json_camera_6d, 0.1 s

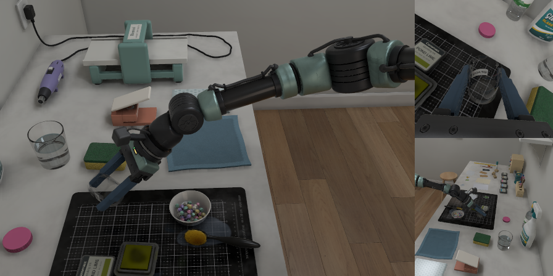R -213 110 789, -72 63 30, -41 -72 55, 47. Camera 676, -1 -76 -65
{"arm": {"position": [-0.213, 0.110, 0.789], "rotation": [-0.565, -0.273, -0.778, -0.411, -0.724, 0.553], "gripper": 0.047}}

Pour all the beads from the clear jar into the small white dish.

{"arm": {"position": [-0.227, 0.115, 0.789], "rotation": [-0.488, -0.416, -0.767, -0.369, -0.699, 0.613], "gripper": 0.044}}
